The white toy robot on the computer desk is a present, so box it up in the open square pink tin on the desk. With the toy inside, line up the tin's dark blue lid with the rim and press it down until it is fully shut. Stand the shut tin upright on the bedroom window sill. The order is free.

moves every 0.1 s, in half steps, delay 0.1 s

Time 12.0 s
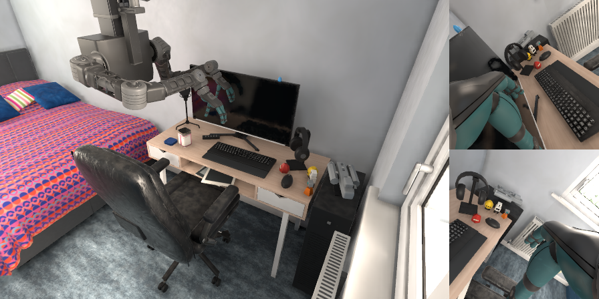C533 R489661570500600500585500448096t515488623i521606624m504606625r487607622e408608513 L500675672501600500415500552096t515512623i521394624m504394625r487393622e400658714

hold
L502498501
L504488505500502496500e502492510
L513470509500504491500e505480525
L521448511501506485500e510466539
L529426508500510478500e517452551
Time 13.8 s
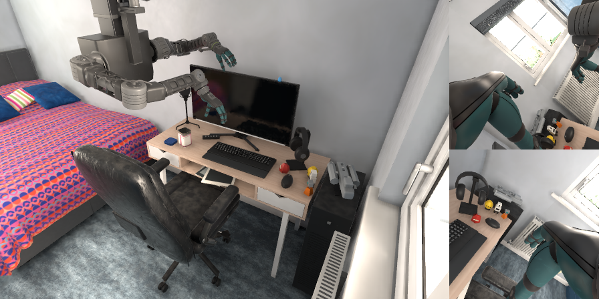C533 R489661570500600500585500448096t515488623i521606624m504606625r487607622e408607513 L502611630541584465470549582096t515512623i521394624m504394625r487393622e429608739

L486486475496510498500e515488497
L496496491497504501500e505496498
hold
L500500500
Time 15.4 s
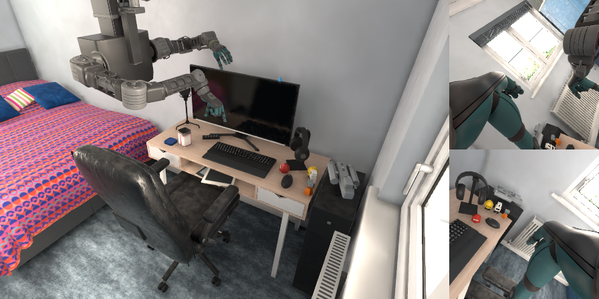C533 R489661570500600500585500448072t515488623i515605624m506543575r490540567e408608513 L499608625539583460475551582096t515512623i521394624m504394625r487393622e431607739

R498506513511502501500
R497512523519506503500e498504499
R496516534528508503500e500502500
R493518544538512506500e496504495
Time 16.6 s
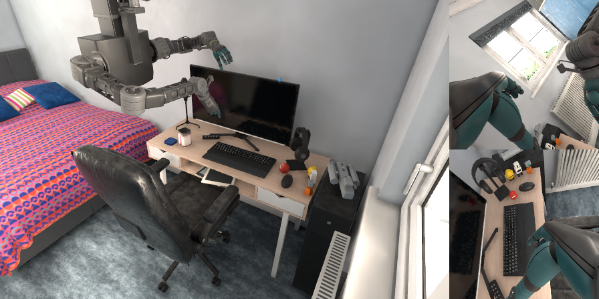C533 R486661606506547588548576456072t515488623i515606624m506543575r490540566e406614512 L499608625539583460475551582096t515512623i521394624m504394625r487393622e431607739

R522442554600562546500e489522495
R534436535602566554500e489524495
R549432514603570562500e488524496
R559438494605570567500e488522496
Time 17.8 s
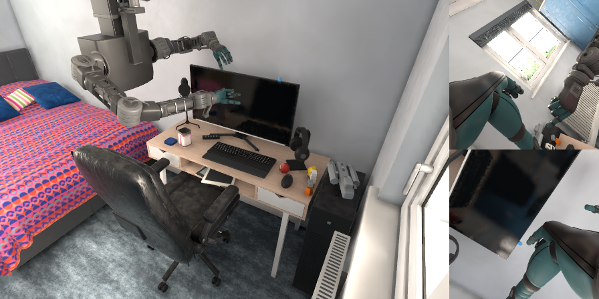C533 R521646582597520484519483597072t515488623i515606624m506543575r490540566e400627511 L499608625539583460475551582096t515512623i521394624m504394625r487393622e431607739

R508590405596572562500e493514501
R490598414591572560500e491516500
R477600421582574555500e493512501
R469594424571574550500e497506501
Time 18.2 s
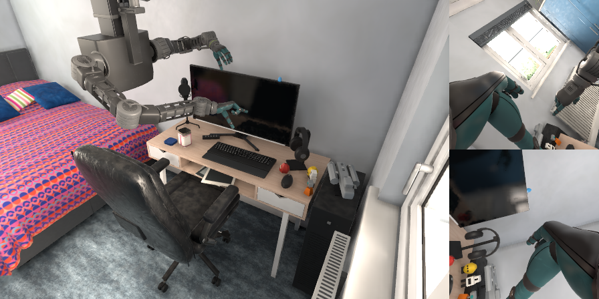C533 R519668564564572472574453548072t515488623i515606624m506543575r490540566e398629511 L499608625539583460475551582096t515512623i521394624m504394625r487393622e431607739

R463588432562574545500e498500499
R455582439553570541500e500502500
R451572450544566536500e500500500
R449562458536560532500e500500500
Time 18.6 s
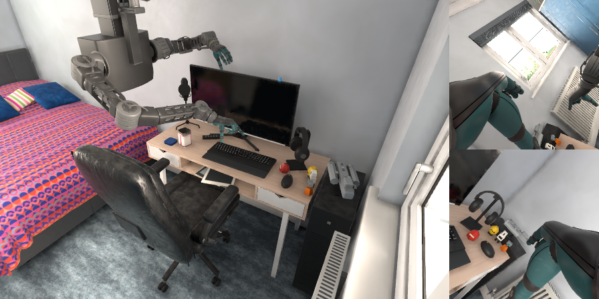C533 R508686551527595484595471488072t515488623i515606624m506543575r490540566e398630511 L499608625539583460475551582096t515512623i521394624m504394625r487393622e431607739

R451552468528554528500e500500500
R453544474523546525500e500500500
R460536482519538521500e499502502
R467526485514532516500e499500502
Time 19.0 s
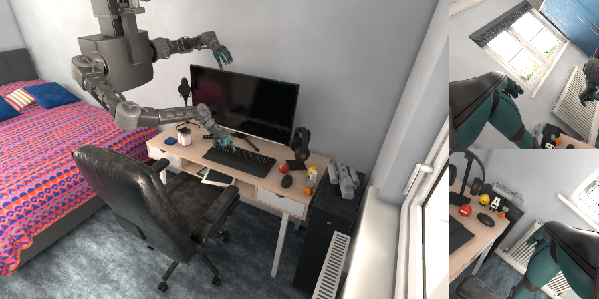C533 R498695546506600496588492453072t515488623i515606624m506543575r490540566e398630511 L499608625539583460475551582096t515512623i521394624m504394625r487393622e431607739

R476518490510524512500e502500501
R483512494504514509500e502498501
hold
R498500499500502500500
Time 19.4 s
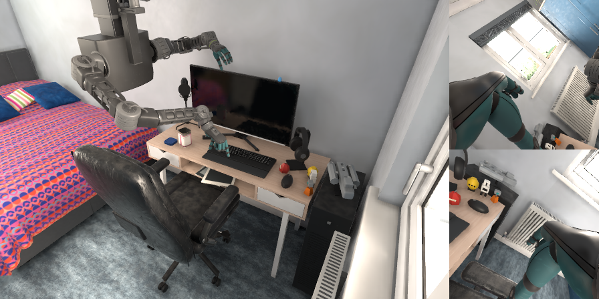C533 R494698545500600500582500443072t515488623i515606624m506543575r490540566e398630511 L499608625539583460475551582096t515512623i521394624m504394625r487393622e431607739

hold
R500500500500500500500
hold
B502500501
B508500504
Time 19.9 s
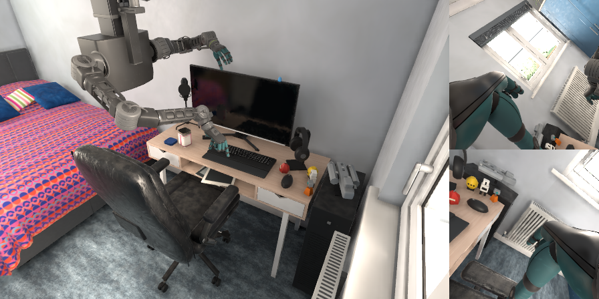C533 R494698545500600500582500442072t515488623i515606624m506543575r490540566e398630511 L499608625539583460475551582096t515512623i521394624m504394625r487393622e431607739

B516500509
B524500514
B532500518
B539499522
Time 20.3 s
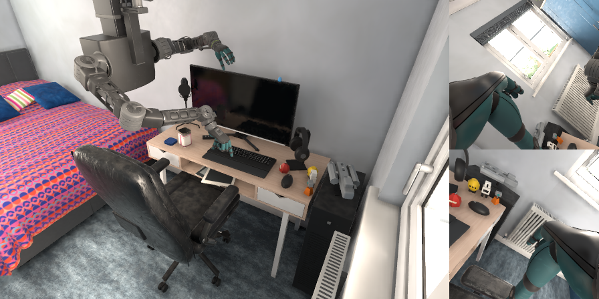C533 R502698545500600500583500445072t515488623i515606624m506543575r490540566e409630507 L504608626540583461473551582096t515512623i521394624m504394625r487393622e434607737

B547498526
B553497530
B559496533
B563494535
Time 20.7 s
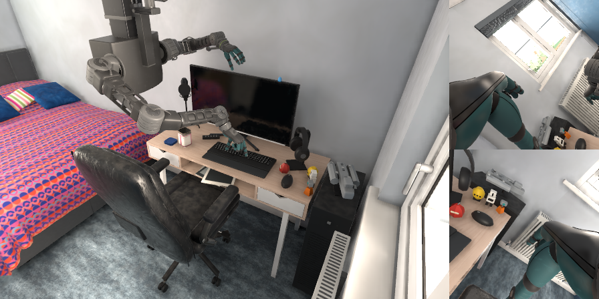C533 R524698545500600500587500451072t515488623i515606624m506543575r490540566e436630500 L520608626543583465467551579096t515512623i521394624m504394625r487393622e441607731

B568492538
B571489540
B573487541
B574485541
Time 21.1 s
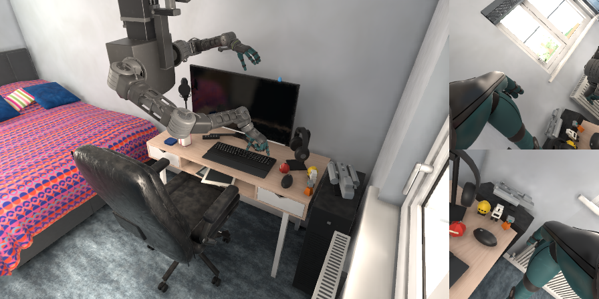C533 R553698546500600500592500461072t515488623i515606624m506543575r490540566e471630491 L541608625547583470458551575096t515512623i521394624m504394625r487393622e451607720

B574483542
B572481542
B570479541
B567477539
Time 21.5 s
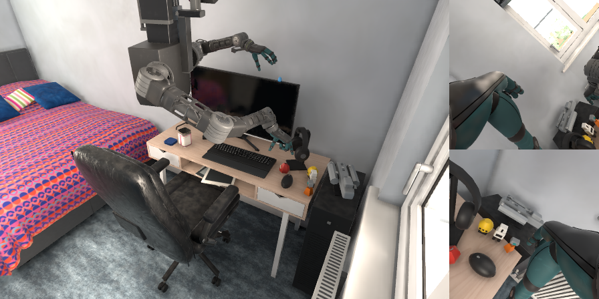C533 R583698547500600500596500472072t515488623i515606624m506543575r490540566e508630482 L562608624550583475450551570096t515512623i521394624m504394625r487393622e461607708

B563477537
B559477535
B553477532
B547478529
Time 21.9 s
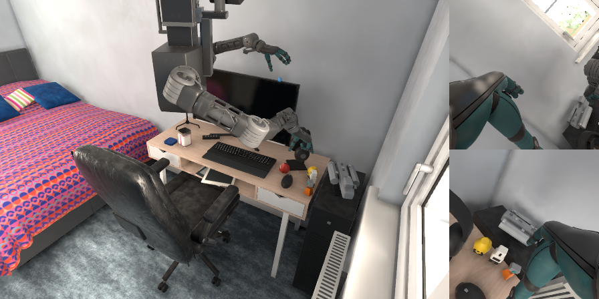C533 R608698548500600500598500483072t515488623i515606624m506543575r490540566e539630476 L579608623553583481443551564096t515512623i521394624m504394625r487393622e469607695

B540481526
B534483522
B527486517
B520489513
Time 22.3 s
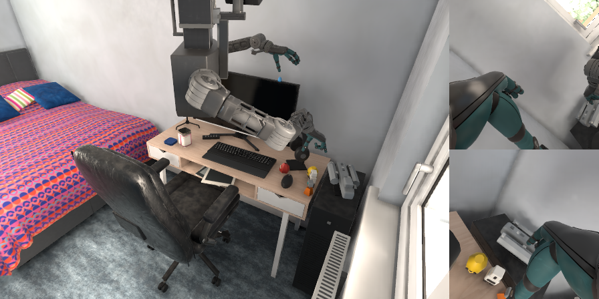C533 R624698549500600500599500490072t515488623i515606624m506543575r490540566e558630472 L589608622554583485438551560096t515512623i521394624m504394625r487393622e474607687

B513493508
B506497504
hold
hold
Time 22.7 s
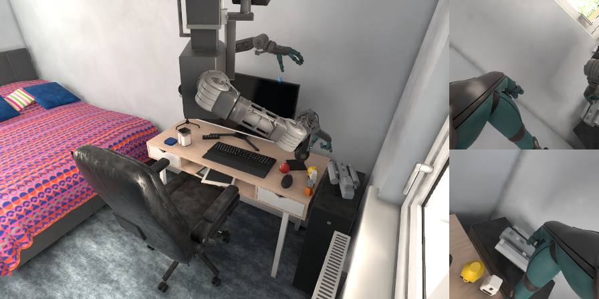C533 R628698549500600500600500492072t515488623i515606624m506543575r490540566e562630472 L592608621554583486437551559096t515512623i521394624m504394625r487393622e475607685

hold
hold
hold
hold
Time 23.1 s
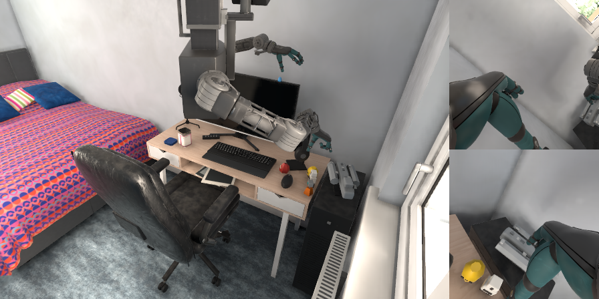C533 R628698550500600500600500492072t515488623i515606624m506543575r490540566e562630472 L591608622554583486437551559096t515512623i521394624m504394625r487393622e475607685

R501526498t500510502i500490502
R504554497t500512501i500489501
R501578498t500513501i500486501
R501578498t500511500i500489500
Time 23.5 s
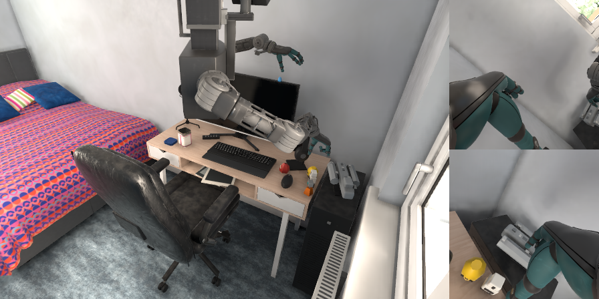C533 R628705549500600500600500492056t515498625i515595625m506543575r490540566e561632473 L592608622554583486437551559096t515512623i521394624m504394625r487393622e475607685

R500568500i500498500e488522523
R500550500t500509500i500491500m500500498r500500499e493514519
R502526501t500503500i500496500m500500499r499500500
Rt500503500
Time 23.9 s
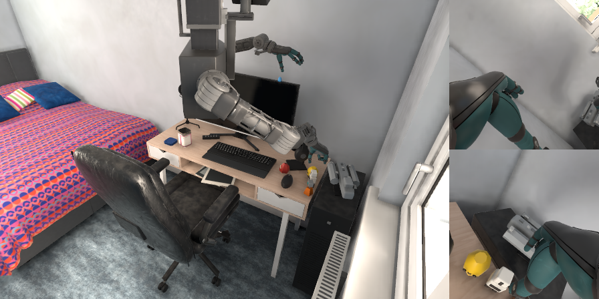C533 R628718549500600500600500492039t515509625i515583626m506544574r490540566e559638478 L592608622554583486437551559096t515512623i521394624m504394625r487393622e475607685

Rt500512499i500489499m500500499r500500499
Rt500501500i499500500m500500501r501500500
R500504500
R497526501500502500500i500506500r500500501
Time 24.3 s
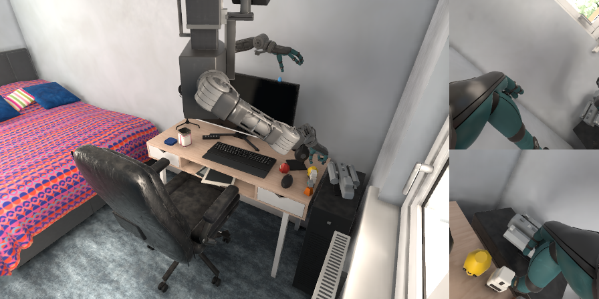C533 R628718549500600500600500492035t515513625i515581626m506543574r490540566e559638478 L592608622554583486437551559096t515512623i521394624m504394625r487393622e475607685

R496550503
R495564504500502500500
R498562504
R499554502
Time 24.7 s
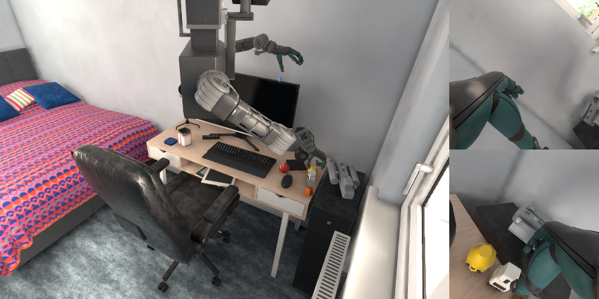C533 R628730550500600500600500490038t515510625i515584625m506543574r490540566e556642484 L592608622554583486437551559096t515512623i521394624m504394625r487393622e475607685

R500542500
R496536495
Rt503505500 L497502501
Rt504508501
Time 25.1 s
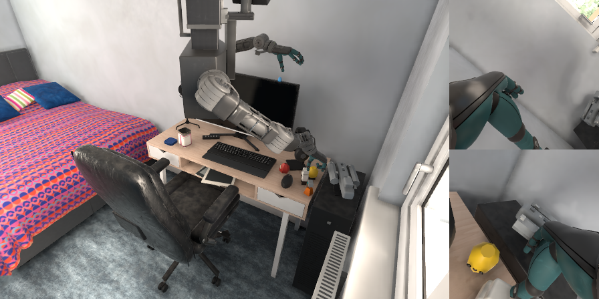C533 R629731550498600501600502491044t512505624i515584625m506543574r490540566e555643487 L592608622554583486437551559096t515512623i521394624m504394625r487393622e475606685

Rt504509501
R488526494t505509501
R488504494t505510501e502500487
R484480496t505511501e508492475
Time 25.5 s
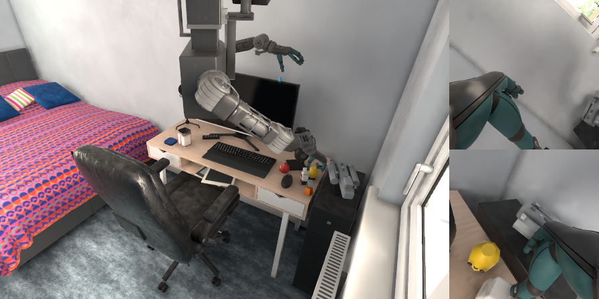C533 R628731550497600501600503491040t514509624i515584625m506543574r490540566e555643486 L592608622554583486437551559096t515512623i521394624m504394625r487393622e475607685

R470464510e507490468
R457460523500498496500t501501500
R449476526499496497500t498496500
R453492521t498495500
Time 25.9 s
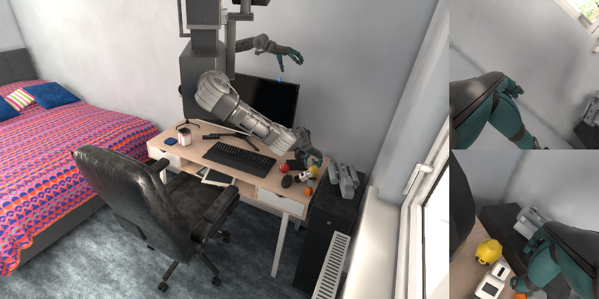C533 R621725553500600500600500492034t517514625i515584625m506543574r490540566e556642480 L592608622554583486437551559096t515512623i521394624m504394625r487393622e476607685

R473500513t498496500
hold
R500500500
hold
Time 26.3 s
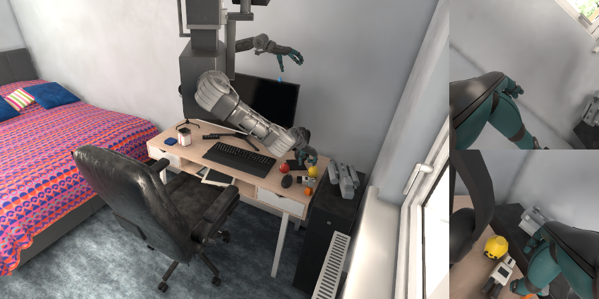C533 R617725555500600500600500492038t515511625i515584625m506543574r490540566e556643480 L592608622554583486437551559096t515512623i521394624m504394625r487393622e476607685

hold
hold
R495500488498488499500t500498500i500502500
R488500476497478496500
R484500461496468494500
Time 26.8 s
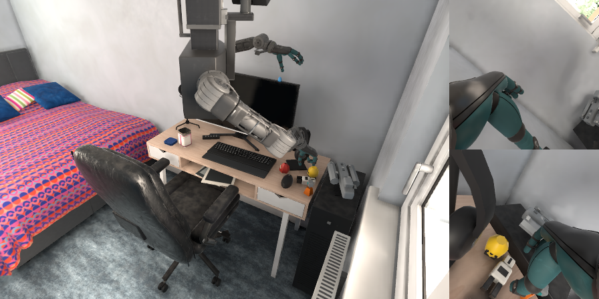C533 R616725553501600499600499500040t515509625i515585625m506543574r490540566e556642476 L592608622554583486437551559096t515512623i521394624m504394625r487393622e476607685

R482500460496464494500e502482434
R483498458495462493500
R483498458495462493500
R482500457496462495500
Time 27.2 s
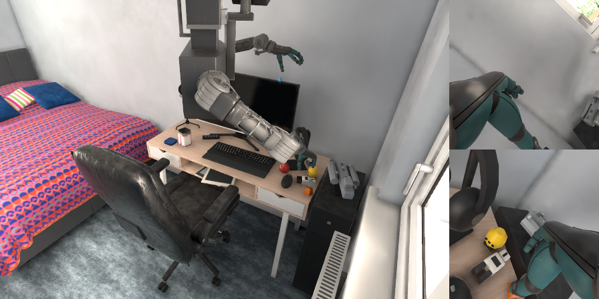C533 R613724544507600496596494526040t515509625i515585625m506543574r490540566e555639462 L592608622554583486437551559096t515512623i521394624m504394625r487393622e476607685

R482500457496464495500
R481498459496464494500
R479500458495462493500e493472447
R482498457495462493500e494468450
